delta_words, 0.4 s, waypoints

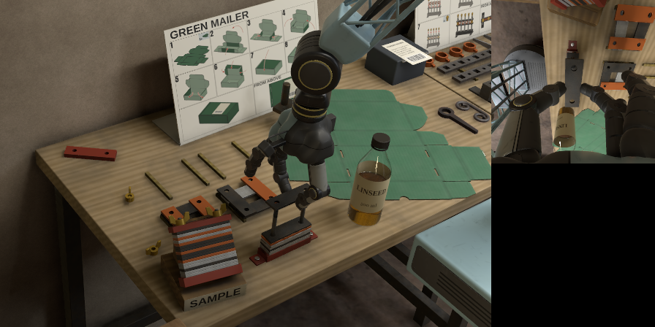R 163 890 1115, -2 100 3, -60 -3 80, 23, tips 0 -25 175, 30 95 176, 0 22 178, -30 99 175. Base. Camera 1030, 5 60 80, 100 -8 0

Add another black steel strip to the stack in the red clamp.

R down 20 tipleft 1 close 15t500527488i500500500m500458478r500500500
